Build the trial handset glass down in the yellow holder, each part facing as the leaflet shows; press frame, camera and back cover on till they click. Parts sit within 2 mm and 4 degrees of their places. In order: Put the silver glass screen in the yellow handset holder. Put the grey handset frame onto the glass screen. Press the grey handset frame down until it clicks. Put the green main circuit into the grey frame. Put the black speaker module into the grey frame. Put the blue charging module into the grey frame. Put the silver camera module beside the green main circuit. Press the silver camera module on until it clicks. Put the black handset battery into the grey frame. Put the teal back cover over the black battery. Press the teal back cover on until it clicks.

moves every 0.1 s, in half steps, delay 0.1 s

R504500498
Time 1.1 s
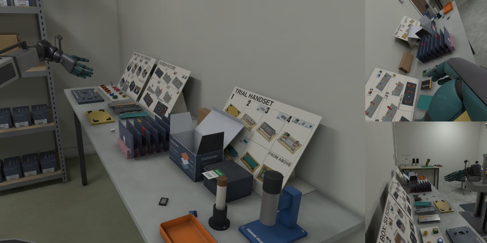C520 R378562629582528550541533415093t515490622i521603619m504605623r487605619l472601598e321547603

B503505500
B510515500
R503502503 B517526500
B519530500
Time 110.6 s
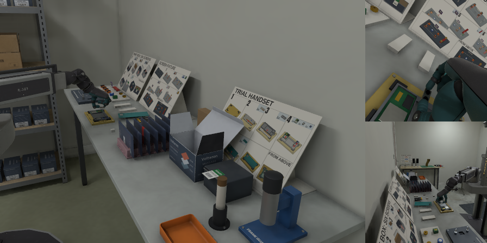C520 R386623641499599513589495545006t518528604i518564605m506533576r492529569l483531562e354574596

R483512521503500501500
R494508507
R502506499
hold
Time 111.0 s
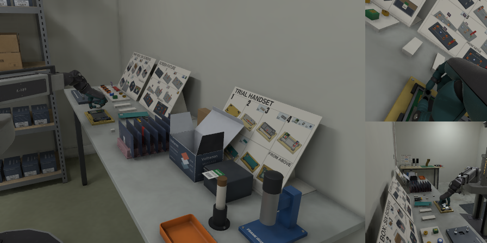C520 R381626647499599514590495544006t518528604i518564605m506533576r492529569l483531562e350577600

hold
hold
R502502499502496499500
R502504499503494501500
R502508499503492501500
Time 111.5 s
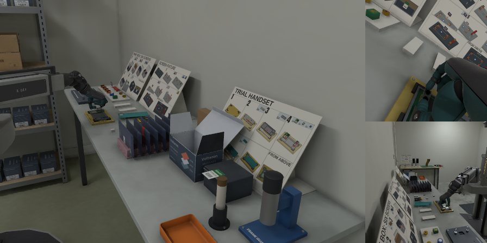C520 R381627647499599514589495545006t518528604i518564605m506533576r492529569l483531562e350577600

R504510498503492501500
R502510499
R502506499
R502504499
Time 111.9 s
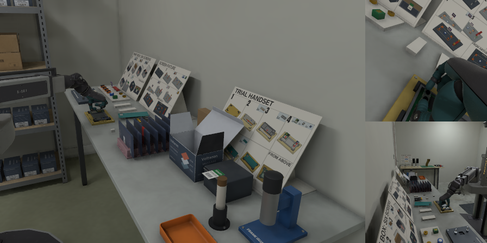C520 R381629647497599516587495549006t518528604i518564605m506533576r492529569l483531562e351579598

hold
Rt498502499r499500498
Rt498501499i500496498
Rt500500499i500499499r500500499
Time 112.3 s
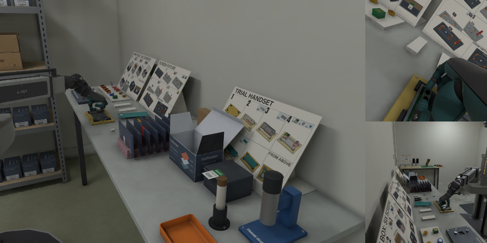C520 R381629647497599516587495549006t518528605i518564605m506533576r492529569l483531561e351580599

Rt501500500i500501500r501500500
Rt501499500
Ri500501500
Rt499496500i499505501m500501503r499501503l500500502
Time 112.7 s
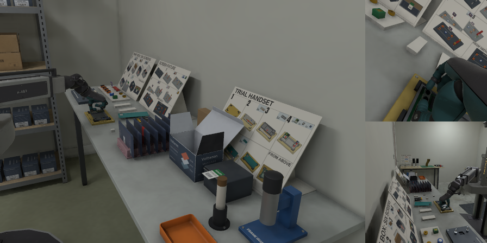C520 R381629647497599516587495549006t518528605i518565605m506533576r493529570l483531562e351580599

Ri499505500m500502504r499501504l500500504
Rt499499499m500503505r499502506l500500505
Rm500501503r499501503l500500504
Rt500501500m500501503r499501503
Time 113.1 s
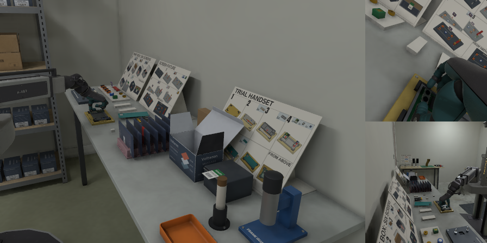C520 R381629647497599516587495549013t517524604i518570605m506535580r492530574l483530565e351580599

R501496497m500501503r500500502l500501502
R501490497l500501502
R502488499m500501502r500500501l500501502
R502492499m500500502l500501502
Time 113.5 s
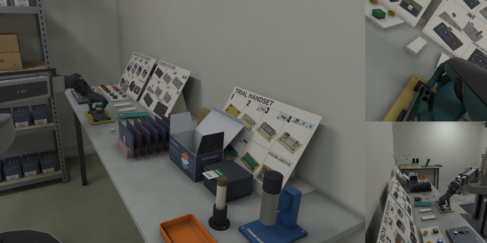C520 R381628647497599516587495549013t517525604i517570605m507536583r492531577l483531568e351579598

R502496499
Rl500501502
Rm500500502
hold
R502496499
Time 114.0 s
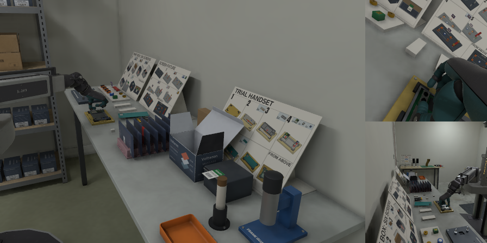C520 R381627647497599516587495549013t517525604i517570605m507536586r491531578l482532570e351578598

R501494497
R499490494498500501500
R497490493494500502500
R493494490486502508500
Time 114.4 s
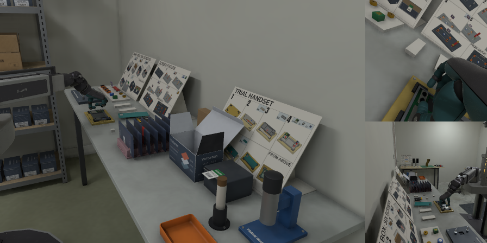C520 R381626647497599515587495549013t517525604i517570605m507536586r491531578l482532570e351577598

R491498489478502514500
R491500489474502516500
R492504491473502514500
R497506493481502511500
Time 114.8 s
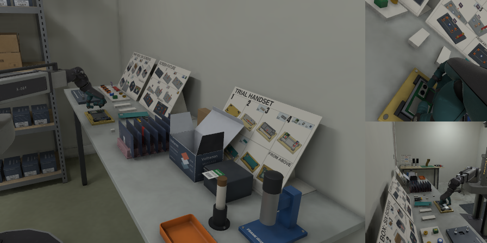C520 R378626644488599499587511547013t517525604i517570605m507536586r491531578l482532570e352573603

R500506496492500506500
R501506497496500502500
R502506499
R502508499
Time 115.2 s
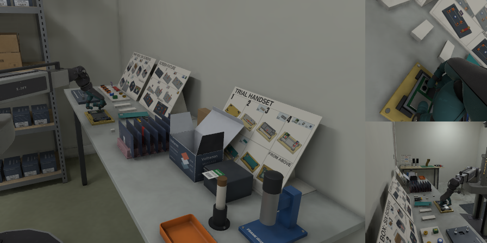C520 R377627643485599492587517546013t517525604i517570605m507536586r491531578l482532570e354573607

R502510499
R502512499
R502514499
R501514497
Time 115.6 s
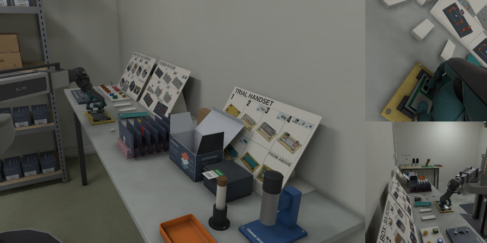C520 R378629643485599493587517546012t517525604i518567603m507536586r491531578l482532570e354574607

R501514497i499504504
R501514497
Ri498506506
Ri498508506
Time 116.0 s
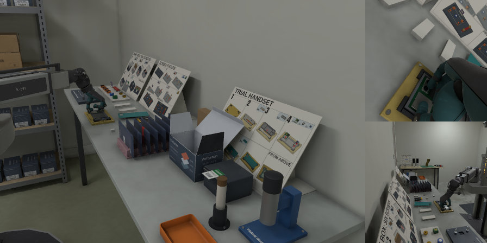C520 R378629643486599493587516546010t517525604i518565602m507536586r491531578l482532570e354575607

hold
Ri497510507
Ri497511507
Ri497512507
R501512497i497513507
R501504497i497514507
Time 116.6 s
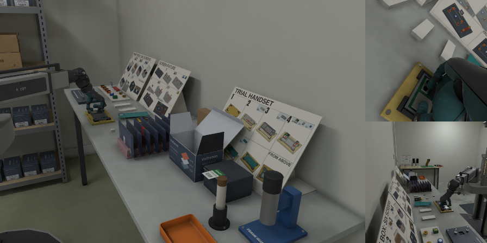C520 R378629643486599493587516546011t517525604i518566603m507536587r491531578l482532570e354575607

R500486496503496501500i497514507
R508468494509492496500i497514506
R534456483520482485500i498511503
R562456471530470474500i500498498
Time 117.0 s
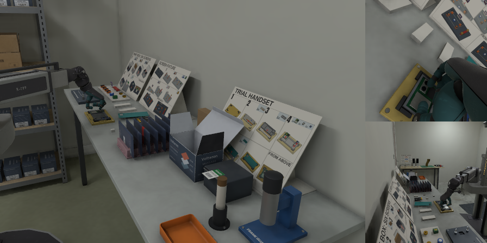C520 R378626643487599496586513549016t517525604i516577610m507536587r491531578l482532570e353572604

R580466463533458466500i502491496
R590476461528452459500i502490496
R595482463516450461500i501494497
R599488462505450465500
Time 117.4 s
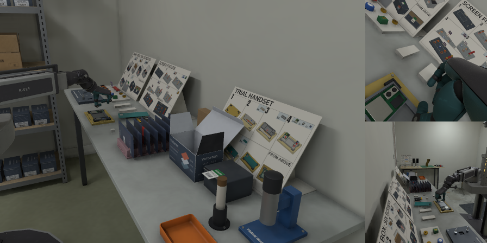C520 R394618637508598516568483572014t517525604i517572607m507536587r491531578l482532570e361573585

R602492463496450471500
R602494465491450473500
R602498465488448477500
R600500465487448480500
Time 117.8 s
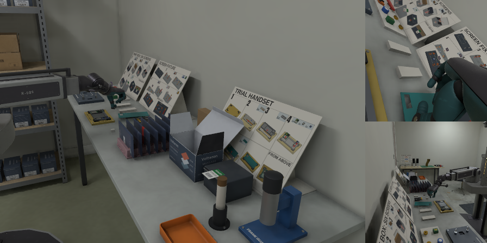C520 R416616630523595521531473591013t517526604i517570606m507536587r491531578l482532570e382575574

R602504465485446485500
R599508466481446491500
R598510469477446501500
R595514472475448513500
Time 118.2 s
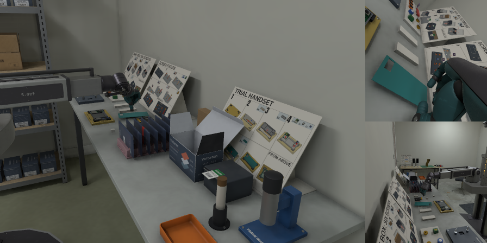C520 R437617623525595520490482598013t517525604i517570606m507536587r491531578l482532570e410573571

R576518478476454519500
R556522483479462522500
R531518491484476518500
R512512497490488513500
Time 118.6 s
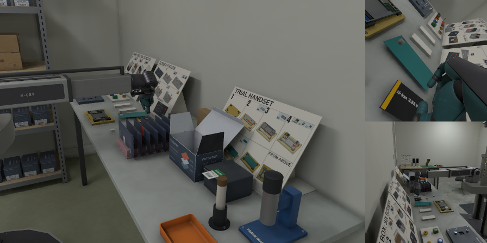C520 R453621618509599510458495591013t517525604i517570606m507536587r491531578l482532570e442572575

hold
hold
hold
hold
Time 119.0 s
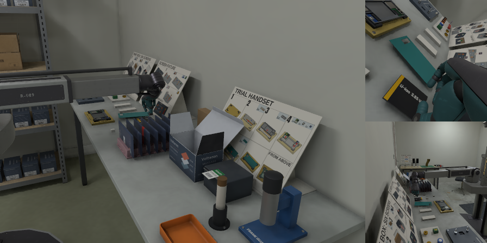C520 R454622618503600506454496589013t517525604i517570606m507536587r491531578l482532570e447573578

hold
Rt501498503i500504505m499502504
Rt503489511i498514512m498512519
Rt502477516i503525514m497539534
Rt499471514i505527509m500559531
Rt498476507i506517503m500549517
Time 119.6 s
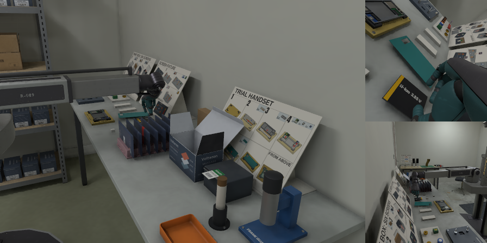C520 R454622618503600506454496589037t520515615i516584618m505549607r491531578l482532570e447573578

Rt498486502i505508499m503531503
Rt499493500i503504499m502515499
Rt498497499
Rt498501500i500498501m500499500
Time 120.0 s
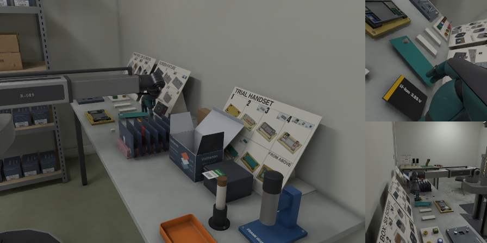C520 R454622618503600506454496589093t517491622i523602620m506601623r491531578l482532570e447573578

R502502499500498500500t498505500i500494502m500492500
R502504499t499509500i500491503m500489500
R501506497t499511500i500490503m500490500
R501508497t500510500i500495501m500496500
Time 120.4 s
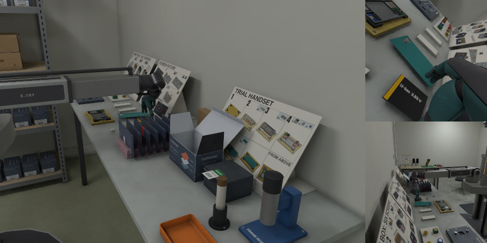C520 R454623618503600506453496588087t515495622i524597621m506597623r491531578l482532570e447574578

R501510497t500504500i500496501m500497500
R501510497500498500500t500502500i500499500m500500499
R501508497t500503500i500497501m500497500r500500498l500500499
R501508497t500499500i500499500m500499500r500500499l500500501
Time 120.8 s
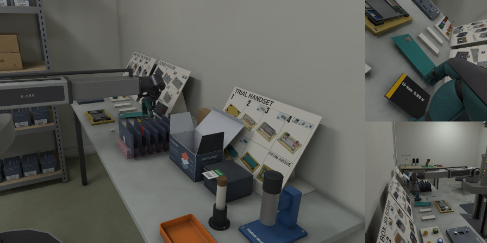C520 R454625617503600506453496588073t515503622i524591623m506591623r491531578l482532570e447575578

R501510497t500499500
R502510499t500504500i500498500m500497500r500500499l501500500
R502508499t500501500i500501500m501500500r499500500l500501501
R500506500i500501500m500501500r499500500
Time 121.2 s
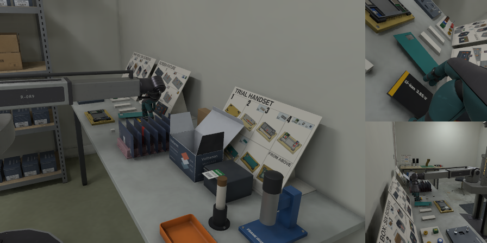C520 R454627617503600506452496588070t515504622i524589623m506590623r491531578l482532570e448577578

R499506498i500501500r500500501
R501504497m500501500r501500500
R501502497
Rt500502500i500499500m500498500r500500499
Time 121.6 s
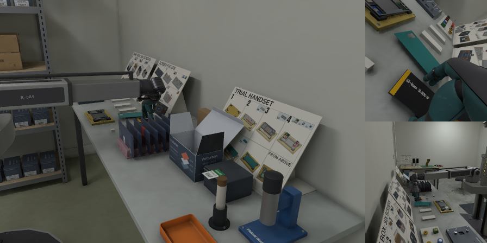C520 R454629617503600506452496588070t515505622i524590623m506590623r491532579l482533570e448578578

Rt500506500i500496500m500495500
Rt500509500i500493500m500492500
Rt500511500m500490500
Ri500494500m500495500
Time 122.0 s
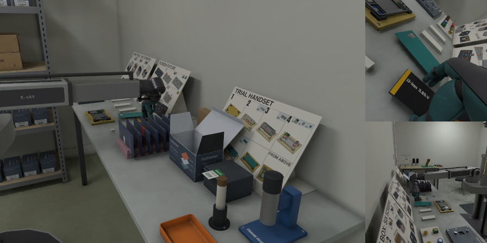C520 R454629617503600506452496588061t515510622i524586623m506586623r491532579l482533571e448579578

Rt500498500i500494500m499500500
Rt500499499i500497500m500498499r500499498l501500499
Rt500503499i500496500m500496499r500499496l501499496
Rt501506499i500498500
